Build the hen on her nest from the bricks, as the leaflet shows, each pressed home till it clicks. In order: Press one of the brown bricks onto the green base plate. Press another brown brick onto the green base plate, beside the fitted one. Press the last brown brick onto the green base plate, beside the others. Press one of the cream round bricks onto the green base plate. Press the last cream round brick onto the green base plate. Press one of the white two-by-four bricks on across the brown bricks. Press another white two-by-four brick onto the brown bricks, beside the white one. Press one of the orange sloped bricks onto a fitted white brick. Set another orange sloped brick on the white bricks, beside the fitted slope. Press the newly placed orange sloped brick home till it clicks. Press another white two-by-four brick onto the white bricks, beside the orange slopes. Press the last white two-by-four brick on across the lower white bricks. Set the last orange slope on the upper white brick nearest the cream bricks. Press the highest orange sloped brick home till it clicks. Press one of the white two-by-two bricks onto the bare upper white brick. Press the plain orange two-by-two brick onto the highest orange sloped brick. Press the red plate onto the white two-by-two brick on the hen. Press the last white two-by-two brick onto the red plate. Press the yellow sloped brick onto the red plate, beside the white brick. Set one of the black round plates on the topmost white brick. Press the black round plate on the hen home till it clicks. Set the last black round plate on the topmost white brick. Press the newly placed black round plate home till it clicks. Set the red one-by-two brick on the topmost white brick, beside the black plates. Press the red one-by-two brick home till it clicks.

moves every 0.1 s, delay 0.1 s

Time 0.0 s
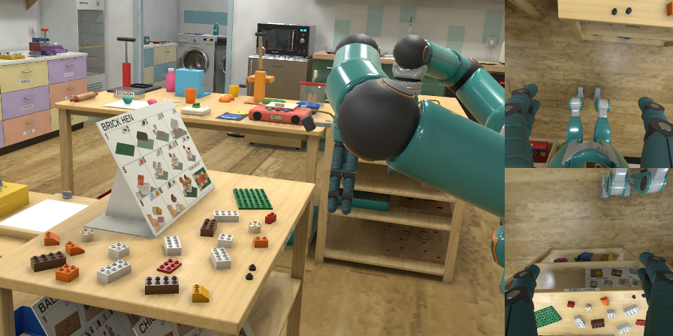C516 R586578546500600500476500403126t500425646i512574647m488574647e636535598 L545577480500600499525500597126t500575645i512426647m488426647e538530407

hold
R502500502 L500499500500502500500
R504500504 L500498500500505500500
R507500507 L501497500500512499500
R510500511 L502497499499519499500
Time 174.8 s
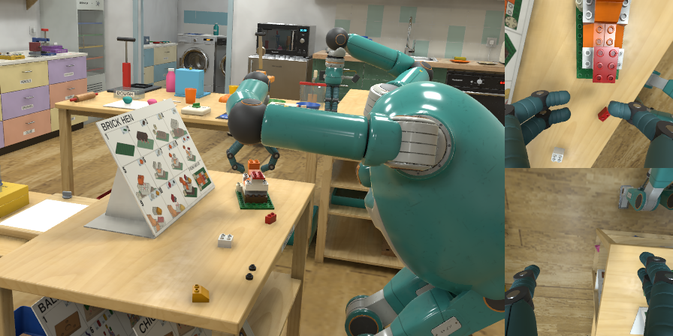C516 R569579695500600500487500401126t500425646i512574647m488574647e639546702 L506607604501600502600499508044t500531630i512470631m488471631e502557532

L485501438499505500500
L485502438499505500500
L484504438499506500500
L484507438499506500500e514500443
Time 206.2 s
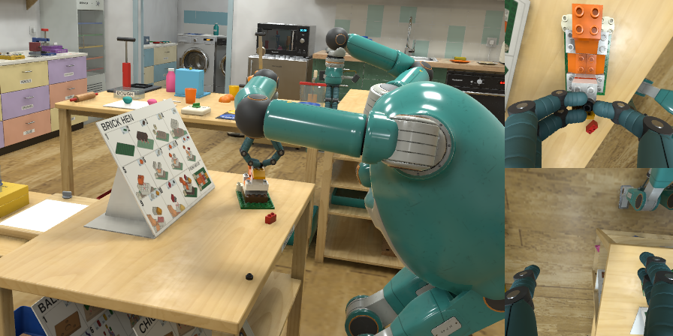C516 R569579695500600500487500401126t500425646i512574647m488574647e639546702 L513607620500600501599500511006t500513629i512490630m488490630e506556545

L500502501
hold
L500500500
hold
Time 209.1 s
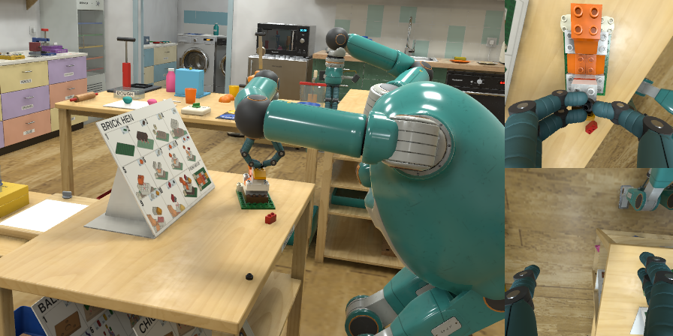C516 R569579695500600500487500401126t500425646i512574647m488574647e639546702 L513607619500600501599500511005t500513629i512490631m488491630e506557544

Lt500505501i500496500m500495500
Lt500504500i500496500
Lt500502500i500496500m500497500
Li500496500
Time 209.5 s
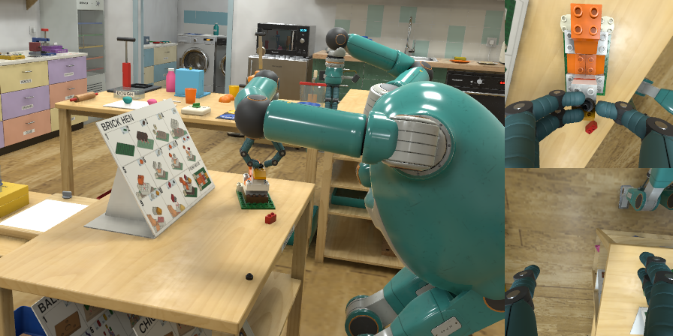C516 R569579695500600500487500401126t500425646i512574647m488574647e639546702 L513607619500600501599500511013t500517629i512487630m488487630e506557544

hold
Li500499500
Li500501500
L501500500i500501500
L502499500
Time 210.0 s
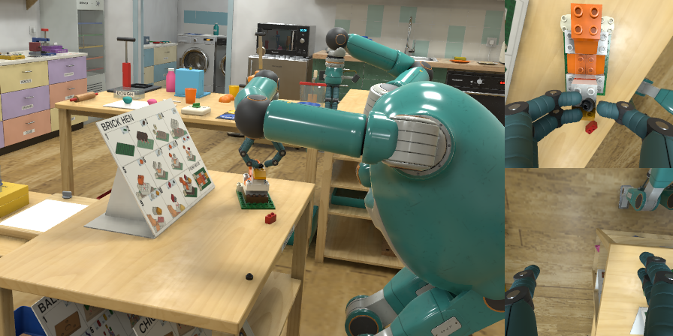C516 R569579695500600500487500401126t500425646i512574647m488574647e639546702 L513607619500600501599500511015t500518629i512484630m488485630e506557544

L502499500499500500500
L502499500i500499500m500499500
hold
Lm500499500
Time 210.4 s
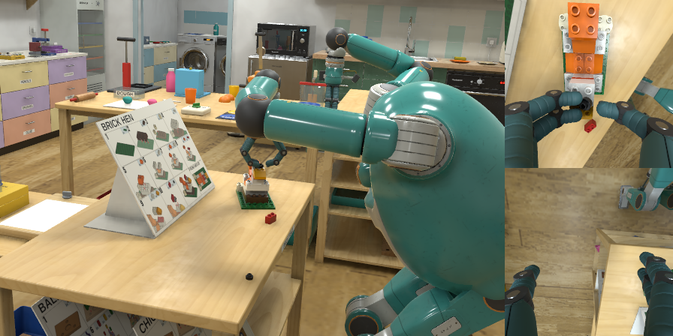C516 R569579695500600500487500401126t500425646i512574647m488574647e639546702 L514607619500600500599500511016t500518629i512484630m488485630e506556545

Lm500499500
hold
Lt500495500i500505500m500505500
L499500501m500505500
Lm500505500
Lt500497500i500505500m500505500
Lt500497500i500505500m500505500
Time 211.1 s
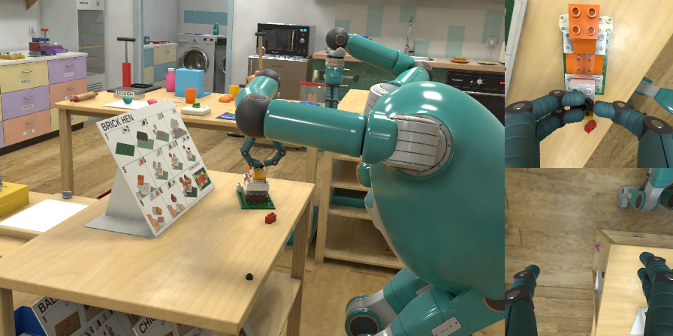C516 R569579695500600500487500401126t500425646i512574647m488574647e639546702 L514607619500600500599500511008t500513629i512488630m488488631e506556545

Lt500502500i500500501m500500499
Lt500499499i500501499m500501499
Lt500498498i500501498m500502498
Li500502499m500503499
